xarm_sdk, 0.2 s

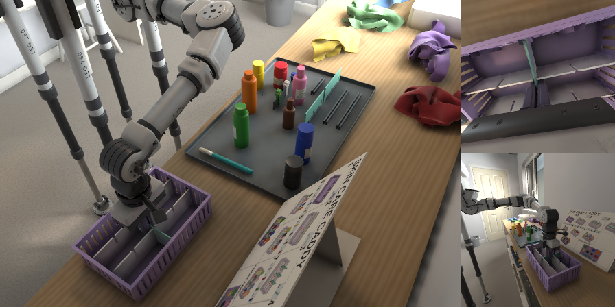R 601 -441 824, 0 0 -100, -2 -100 0, 2. Base. Camera 1036 -719 1554, -40 56 -73, 84 54 -5
arm.set_servo_cartesian([600.8, -440.9, 824.5, -180.0, 0.1, -1.4])
arm.set_gripper_position(18)
base.move(0.0, 0.0, 0.0)

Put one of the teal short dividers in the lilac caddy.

arm.set_servo_cartesian([600.8, -441.0, 821.0, -180.0, 0.0, -1.4])
arm.set_gripper_position(157)
